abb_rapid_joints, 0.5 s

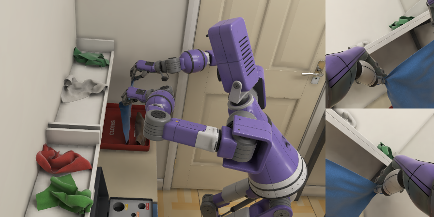R joints 103 78 -76 117 25 -47 65, 601 -335 276, 52 -9 -85, 85 0 52, 0, tips 15 39 125, 23 49 125, 8 49 126, -10 43 56. L joints 122 3 -101 97 21 -83 106, 589 -144 257, 51 -13 -85, -86 0 -52, 0, tips 15 -41 125, 25 -49 125, 7 -46 125, -10 -43 56. Torso joints 375. Base. Camera 242 1267 1305, 10 -80 -59, -98 -19 9
T_ROB_R: MoveAbsJ [102.8,77.6,-75.8,117.0,24.5,-46.7,65.2], vmax, fine, tool0;
T_ROB_R: g_MoveTo 0.0;
T_ROB_R: Set_thumb [15.1,39.1,125.4];
T_ROB_R: Set_index [23.4,48.6,125.1];
T_ROB_R: Set_middle [7.9,49.3,125.8];
T_ROB_R: Set_ring [-9.9,42.7,55.7];
T_ROB_L: MoveAbsJ [122.2,2.9,-101.0,96.7,21.4,-83.5,106.4], vmax, fine, tool0;
T_ROB_L: g_MoveTo 0.0;
T_ROB_L: Set_thumb [15.4,-40.6,125.1];
T_ROB_L: Set_index [25.3,-49.2,125.4];
T_ROB_L: Set_middle [7.3,-45.9,124.8];
T_ROB_L: Set_ring [-10.0,-43.4,55.6];
Set_torso [375.4];
Set_base [0.0,0.0,0.0];

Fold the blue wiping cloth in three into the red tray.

T_ROB_R: MoveAbsJ [103.5,74.0,-79.8,112.7,18.3,-44.6,69.7], vmax, fine, tool0;
T_ROB_R: Set_thumb [16.6,60.2,117.7];
T_ROB_R: Set_index [20.6,39.6,121.5];
T_ROB_R: Set_middle [4.8,40.0,121.4];
T_ROB_R: Set_ring [-9.9,42.1,56.3];
T_ROB_L: MoveAbsJ [120.9,2.9,-103.7,94.0,17.9,-80.6,108.4], vmax, fine, tool0;
T_ROB_L: Set_thumb [17.3,-60.6,117.4];
T_ROB_L: Set_index [21.2,-39.7,121.7];
T_ROB_L: Set_middle [5.5,-38.9,120.8];
T_ROB_L: Set_ring [-10.0,-43.5,55.6];
Set_base [0.0,-0.2,0.0];
